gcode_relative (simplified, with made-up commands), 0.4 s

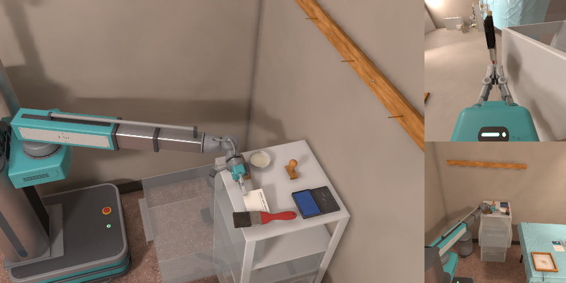R 747 -491 276, -2 -97 -24, 0 24 -97, 0. Camera 393 -1296 1455, 19 66 -73, 96 -27 1

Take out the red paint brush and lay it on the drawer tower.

G91 G1 X11.7 Y-2.5 Z-13.4 A4.2 B0.0 C0.2 S0.0
